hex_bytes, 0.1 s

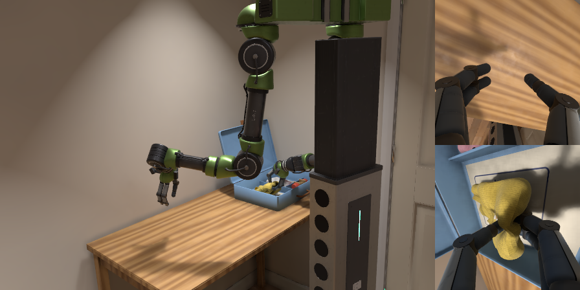R 253 705 1915, -37 86 35, 63 51 -59, 0, tips 0 -8 141, 12 7 144, -12 11 144. L -232 583 1498, -9 98 18, 44 -12 89, 52, tips 0 35 145, 12 -34 146, -12 -34 146. Base. Camera 782, -1 24 97, 100 5 0

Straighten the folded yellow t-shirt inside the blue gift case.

8018518357D28007FFFFF80080080080080080080080080080080080080080080094D800800800800800800800800800800800800
